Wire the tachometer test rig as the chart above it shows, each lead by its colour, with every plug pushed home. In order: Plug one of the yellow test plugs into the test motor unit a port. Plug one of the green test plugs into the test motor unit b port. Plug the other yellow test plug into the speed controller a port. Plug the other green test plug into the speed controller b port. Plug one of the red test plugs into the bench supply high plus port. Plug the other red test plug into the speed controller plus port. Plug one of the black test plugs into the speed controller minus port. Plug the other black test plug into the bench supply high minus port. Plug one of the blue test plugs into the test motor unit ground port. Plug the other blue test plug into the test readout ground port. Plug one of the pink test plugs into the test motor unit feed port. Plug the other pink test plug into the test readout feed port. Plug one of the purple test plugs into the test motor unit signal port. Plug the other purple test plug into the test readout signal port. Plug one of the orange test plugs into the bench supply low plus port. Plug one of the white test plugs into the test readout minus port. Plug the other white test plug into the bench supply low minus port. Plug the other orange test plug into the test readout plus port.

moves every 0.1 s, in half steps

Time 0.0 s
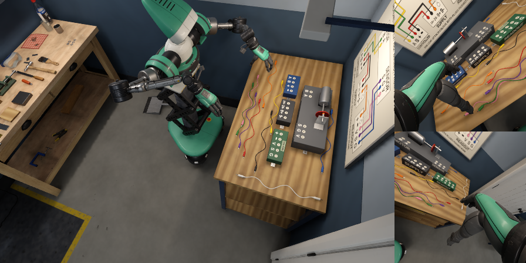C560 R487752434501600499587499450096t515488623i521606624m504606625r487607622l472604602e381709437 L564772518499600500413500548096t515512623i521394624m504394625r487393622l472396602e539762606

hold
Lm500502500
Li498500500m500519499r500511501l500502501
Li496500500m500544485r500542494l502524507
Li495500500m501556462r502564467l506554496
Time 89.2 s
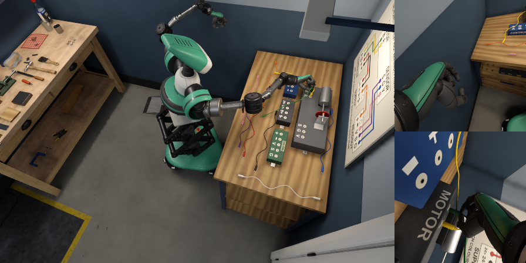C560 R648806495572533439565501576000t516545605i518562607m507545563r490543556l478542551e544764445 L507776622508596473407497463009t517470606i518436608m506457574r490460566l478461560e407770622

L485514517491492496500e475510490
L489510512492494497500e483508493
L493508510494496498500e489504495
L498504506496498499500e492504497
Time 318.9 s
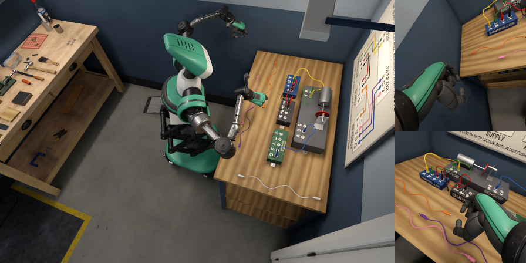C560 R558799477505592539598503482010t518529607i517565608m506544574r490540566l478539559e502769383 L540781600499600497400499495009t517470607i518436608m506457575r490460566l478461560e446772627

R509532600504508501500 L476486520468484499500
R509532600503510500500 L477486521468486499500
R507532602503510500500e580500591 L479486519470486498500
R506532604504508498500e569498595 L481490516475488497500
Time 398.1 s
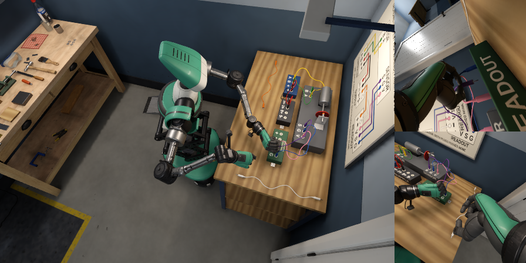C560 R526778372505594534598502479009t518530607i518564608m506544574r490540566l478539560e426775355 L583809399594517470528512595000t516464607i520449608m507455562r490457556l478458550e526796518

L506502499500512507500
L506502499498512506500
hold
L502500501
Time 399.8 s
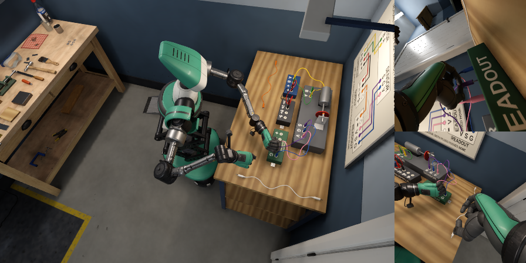C560 R526778373505594534598502479009t518530607i518564608m506544574r490540566l478539560e427775355 L583811399591521463535514593000t516464607i520449608m507455562r490457556l478458550e526796520

hold
L500502500
hold
hold
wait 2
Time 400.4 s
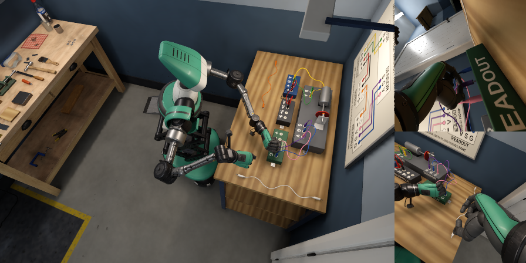C560 R526778373505594534598502479009t518530607i518564608m506544574r490540566l478539560e426775355 L583812399591521463535515593000t516464607i520449608m507455562r490457556l478458550e526797520

L496500502500498500500
L494502505500494500500
L492502507500492500500
L494504505502494501500
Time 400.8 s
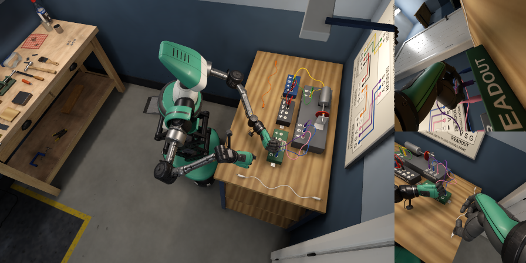C560 R526778372505594534598502479009t518530607i518564608m506544574r490540566l478539560e426775355 L582812400592521467531515594000t516464607i520449608m507455562r490457556l478458550e526798520

L495508504505496504500
L498512503506500505500
L499516502509502509500
L502520501511500513500
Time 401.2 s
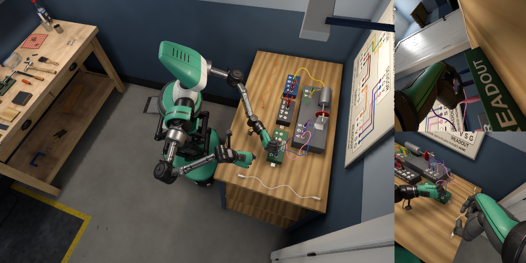C560 R526778373505594534598502479009t518530607i518564608m506544574r490540566l478539560e426775355 L582814400591526468530512595000t516463607i520449608m507455562r490457556l478458550e527795520

L500526500511500513500
L499528502511502513500
L499536502512502514500
L500542503512500514500
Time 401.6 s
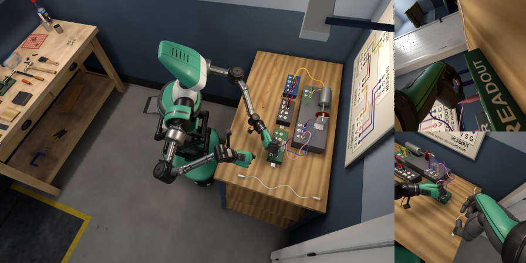C560 R525777373505594534598502479009t518530607i518564608m506544574r490540566l478539560e426775355 L582815400588535469530508595000t516463607i519448609m507455562r490457556l478458550e528787519

L500544500509500511500
L500542500
L499526502
L499512502
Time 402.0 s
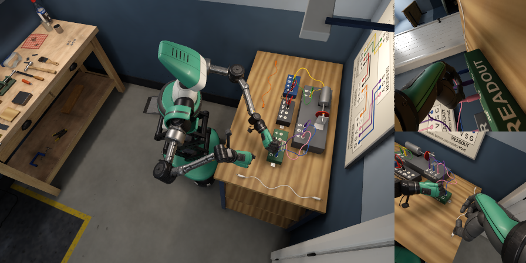C560 R526778373505594534598502479009t518530607i518564608m506544574r490540566l478539560e426775355 L582815400587538469530507595000t516463607i519447609m507455562r490457556l478458550e529783518

L500508500
hold
hold
hold
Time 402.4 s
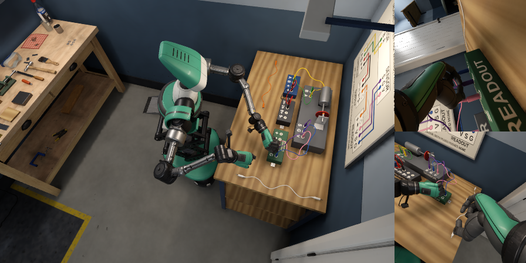C560 R526777373505594534598502479009t518530607i518564608m506544574r490540566l478539560e427775355 L582814400587539470530507595000t516463607i520447609m507455562r490457556l478458550e529782518

hold
Li502513492
Lt502492495i501508494m500501503r500501502l500501501
Lt502499498i500499498m500501506r500501504l501502505
Lt501504500i499492499m499501510r500504507l501502508
Lt501505500i499492499m500501505r500502508l501502507
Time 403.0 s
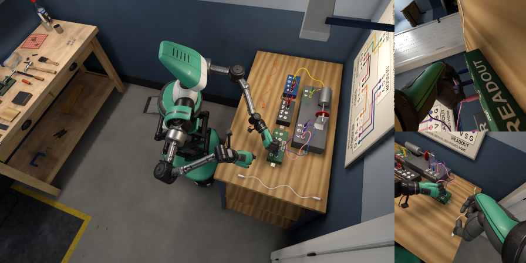C560 R526778373505594534598502479009t518530607i518564608m506544574r490540566l478539560e427775355 L582815400587539470530507595000t516464606i519443607m506456570r490460561l479460556e529782518

L498506499t501505501i499492501m500500502
Lt503504501i500497501m500500502l500500502
Lt503504501m500501503l500500501
L498500499t501501500r500500501
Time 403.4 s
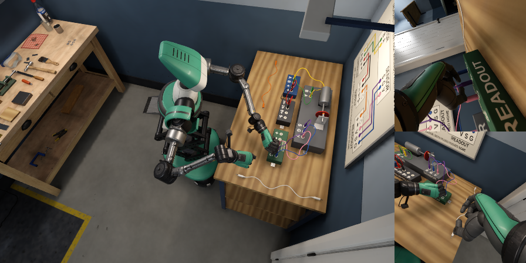C560 R526778373505594534598502479009t518530607i518564608m506544574r490540566l478539560e427775355 L581815400587539470530507595005t518469606i518440607m506457573r490460565l479461559e529783518

L488494503i499498501m500500502
L474486508t499499500
L457476515t499499500
L445468522502498501500t499502500i500498500e508478530
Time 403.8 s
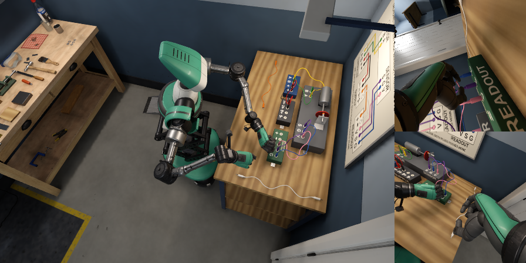C560 R526778372505594534598502479009t518530607i518564608m506544574r490540566l478539560e426775355 L576813402587539470530506595005t518468606i518438608m506457574r490460566l479461560e530782522

L449466532502494507500i500498499e508468530
L462474539503488512500
L481486546506482519500
L495500551508476523500
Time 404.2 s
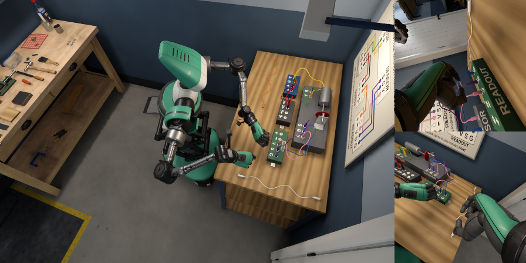C560 R526778372505594534598502479009t518530607i518564608m506544574r490540566l478539560e426775355 L568808411585549479520506598009t517470606i518436607m506457574r490460566l479461560e531776528

L506504554507474525500
L506506554506474526500
L506504556504474528500
L504506555502474528500e501486526
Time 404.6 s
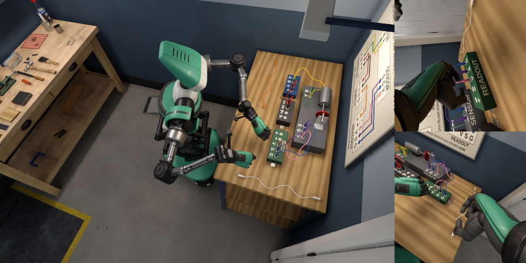C560 R526778372505594534598502479009t518530607i518564608m506544574r490540566l478539560e426775355 L568810424576565496501505600009t517470606i518436607m506457574r490460566l479461560e532774533

L507506555502474528500
L506506554500474527500
L506506554500474527500
L506506556497472528500
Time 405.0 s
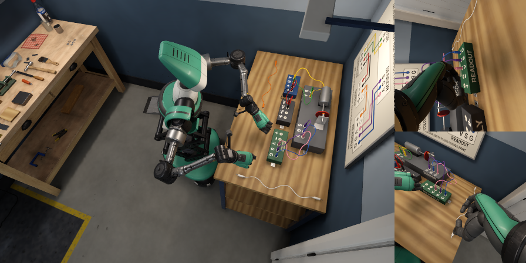C560 R526778372505594534598502479009t518530607i518564608m506544574r490540566l478539560e426775355 L569812435561579509481504598009t517470606i518436607m506457574r490460566l479461560e532773539

L504506555496472526500
L506508556494474528500
L507506555493474527500
L507506555493474527500
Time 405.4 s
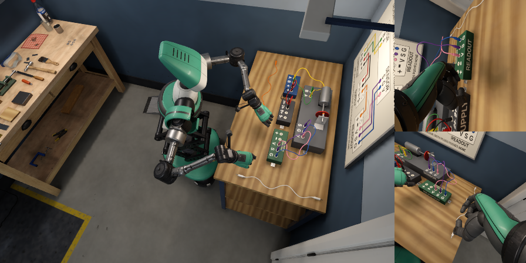C560 R526778373505594534598502479009t518530607i518564608m506544574r490540566l478539560e426775355 L569814447542590514462503592009t517470606i518436607m506457574r490460566l479461560e531774546

L504506555491474526500e495502538
L506506556490474525500
L506506556488472523500
L506506556487472525500
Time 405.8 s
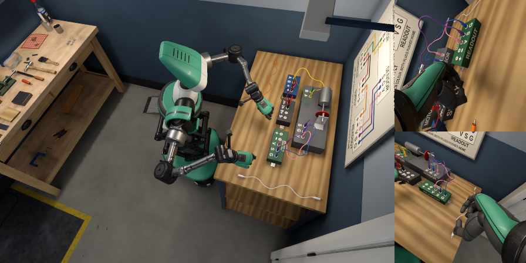C560 R526778372505594534598502479009t518530607i518564608m506544574r490540566l478539560e427775355 L570815458525596513446502584009t517470606i518436607m506457574r490460566l479461560e529776555

L504506555485474524500
L504508555485474524500
L506508556483474523500
L506508556483472520500
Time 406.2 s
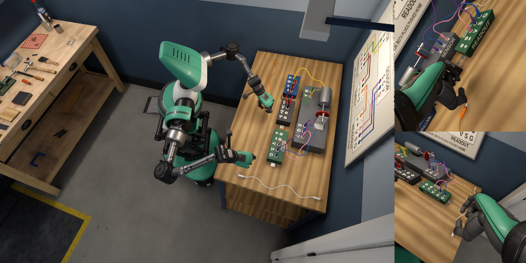C560 R526778372505594534598502479009t518530607i518564608m506544574r490540566l478539560e427775355 L570817471504600503429501570009t517470606i518436607m506457574r490460566l479461560e525779566

L506506556483472520500e473506550
L504506555480474520500
L504504555479474519500
L504510555480474517500
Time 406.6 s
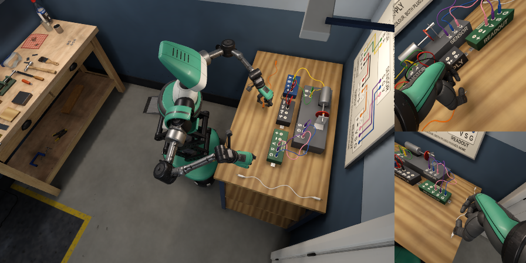C560 R526778373505594534598502479009t518530607i518564608m506544574r490540566l478539560e426775355 L570819482491599488417499555009t517470606i518436607m506457574r490460566l479461560e519782576

L506508556478472516500
L506506556477472515500
L505508558475472514500
L504508555476474512500
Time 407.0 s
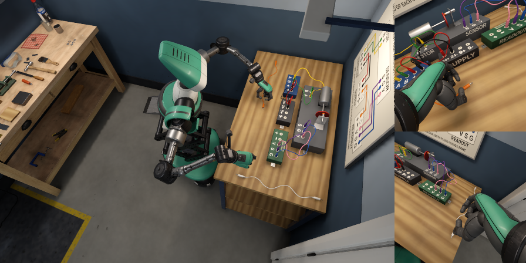C560 R526778373505594534598502479009t518530607i518564608m506544574r490540566l478539560e426775355 L571820493486594469407498537009t517470606i518436607m506457574r490460566l479461560e510784587

L502512551477476511500
L503516544480478507500
L502520531486484505500
L503520517492492504500
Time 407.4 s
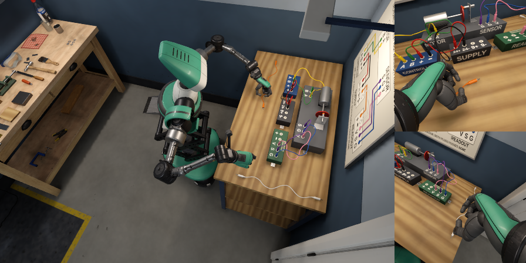C560 R526778373505594534598502479009t518530607i518564608m506544574r490540566l478539560e426775355 L572823501487589455403498524009t517470606i518436607m506457574r490460566l479461560e501785594

L501514506
hold
hold
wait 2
L501510488500498500500
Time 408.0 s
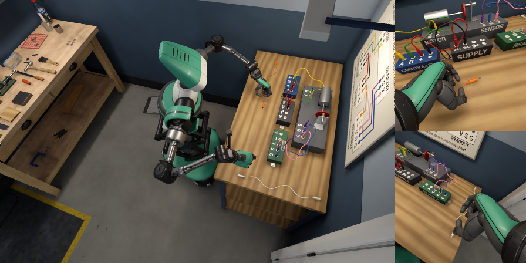C560 R526778373505594534598502479009t518530607i518564608m506544574r490540566l478539560e426775355 L572825501486588455403497524009t517470606i518436607m506457574r490460566l479461560e501785595

L504520478501496498500
L506532468501496498500e523508482
L508536466500496500500e523512479
L504534474500496500500e517516483
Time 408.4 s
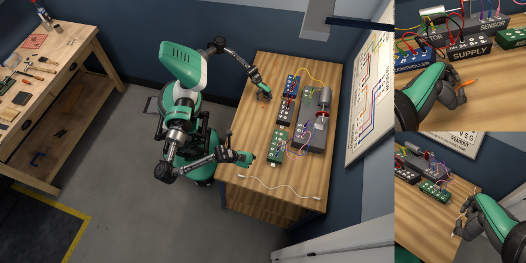C560 R526778372505594534598502479009t518530607i518564608m506544574r490540566l478539560e427775355 L573831495488588455402497522009t517470606i518436607m506457574r490460566l479461560e505788591

L502530484e508514489
L499526494
L501516498
L500510500
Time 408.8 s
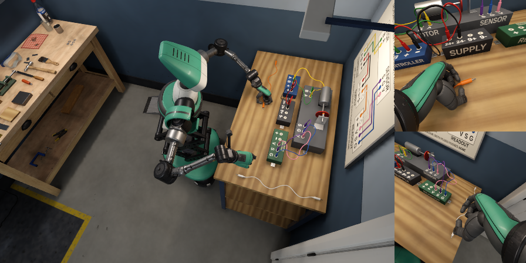C560 R526778373505594534598502479009t518530607i518564608m506544574r490540566l478539560e426775355 L574836493489588454402498520009t517470606i518436607m506457574r490460566l479461560e506790590

hold
hold
Lt500497500i500502501
Lt500495500i500504501
hold
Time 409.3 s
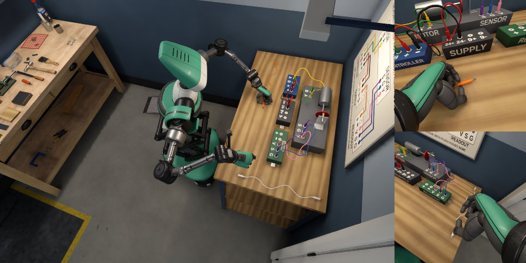C560 R526778373505594534598502479009t518530607i518564608m506544574r490540566l478539560e426775355 L574836493489588454402498520006t518468606i518438607m506457574r490460566l479461560e506790590

Li500504501
Li501504501
Li501504501
Lt499498500i500504500
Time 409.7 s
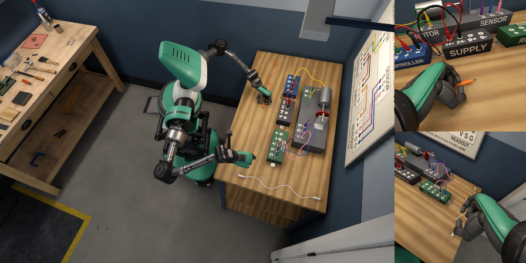C560 R526778373505594534598502479009t518530607i518564608m506544574r490540566l478539560e426775355 L574836493489588454402498520000t518465606i519442607m506457574r490460566l479461560e506790590

Lt500498500i500504500
Lt500497500i500504500
Lt500500499i500501499
Lt501497498i501504498m500500497r500500498l500500498
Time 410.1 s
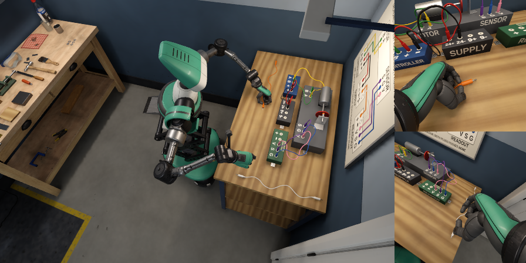C560 R526778373505594534598502479009t518530607i518564608m506544574r490540566l478539560e426775355 L574836493489588454402498520000t518464606i519444608m506457574r490460566l479461560e506790590

Lt500494496i501506496r500500497l501500497
Lm500500497
L497500500t500493497i501507497m500500497r500500497l501499497
L497494500m500500497r500500497
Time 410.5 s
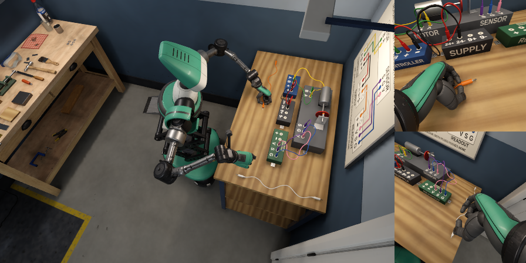C560 R526778372505594534598502479009t518530607i518564608m506544574r490540566l478539560e426775355 L574836493489588455402498520000t518464606i519444607m507456571r490460563l479461557e506790590

L497482500m500500497l500500498
L500470500t501495498i501505498m500500497r500500497l500500498
L500456500t500497499i500503499m500500497l500500498
L500448500m500500497r499499498l500499498
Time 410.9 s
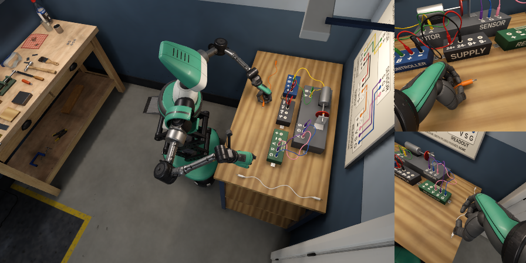C560 R526778373505594534598502479009t518530607i518564608m506544574r490540566l478539560e426775355 L574830493488588455402498520000t518464606i519444608m507456567r491460559l479460554e506788590

L499450502i501503498m500499498
L499458502i501504498l500499499
L500474500r500499499
hold
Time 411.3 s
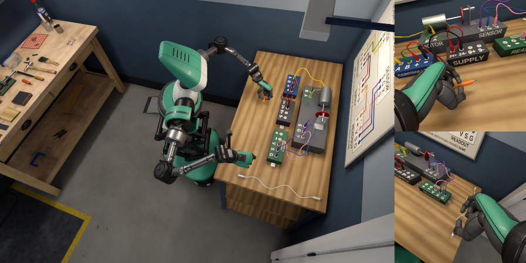C560 R526778373505594534598502479009t518530607i518564608m506544574r490540566l478539560e426775355 L574822493488588455402498520000t517465606i519444608m507455565r490459558l478459552e506786590

hold
hold
hold
L502498497507504498500t501495497i501505497r500499500
L506494492514508495500m500500499r500499499
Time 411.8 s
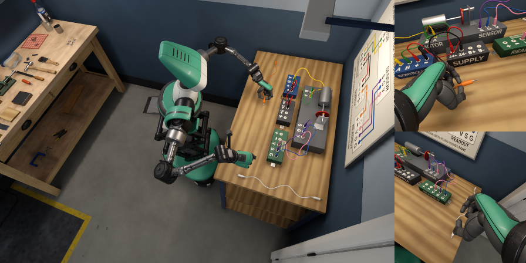C560 R526778373505594534598502479009t518530607i518564608m506544574r490540566l478539560e426775355 L574821493488589456402498521000t517465606i519444608m507455565r490458558l478459552e507786590

L509490487522514494500l500499499
L511490485526518492500m500500498r500499498
L510488483527522490500e534482468
L510488483528522488500
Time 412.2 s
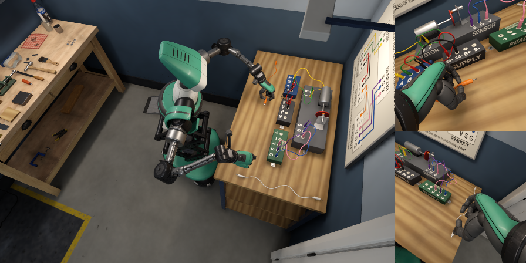C560 R526778372505594534598502479009t518530607i518564608m506544574r490540566l478539560e427775355 L576820491489596473406498533000t518464606i519444608m507455563r490457556l478458551e513784584

L513488482529522487500
L513488482528520486500
L511486481526520484500
L510488483526522484500
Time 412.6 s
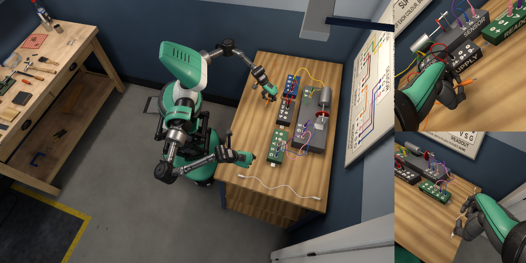C560 R526778373505594534598502479009t518530607i518564608m506544574r490540566l478539560e427775355 L579817488496600495412499547000t518464606i519444608m507455563r490457556l478458551e519780577

L512488484526522482500
L512488484526520482500
L510488483524520480500
L511488481523522479500
